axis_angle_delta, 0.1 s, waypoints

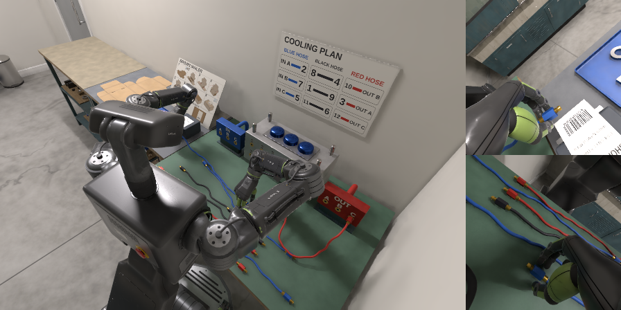R 385 -111 15, 5 -8 -100, -98 17 -6, 30, tips 15 24 124, 24 69 125, 6 68 124, -10 40 66, -22 39 59. L 523 433 99, 9 4 -99, 94 -33 7, 10, tips 16 -34 124, 24 -61 125, 6 -57 124, -10 -43 56, -22 -42 51. Base. Camera -177 -389 922, 60 39 -70, 56 -83 2

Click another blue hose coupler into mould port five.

right position: 0.1 0.0 -0.3; rotation: -0.37 -0.92 0.10 0.3; gripper: 3.1; thumb: 0.0 0.0 0.0; index: 0.0 0.0 0.0; middle: 0.0 0.1 0.1; ring: 0.0 0.0 -0.1; little: 0.0 0.0 0.0
left position: 0.1 0.0 -0.1; rotation: 0.14 0.55 -0.82 0.8; gripper: 0.0; thumb: 0.3 -2.7 -1.2; index: -0.2 1.2 -0.5; middle: 0.0 1.3 -0.6; ring: 0.0 0.1 0.0; little: 0.0 0.0 0.0
base: 0.0 0.0 0.0
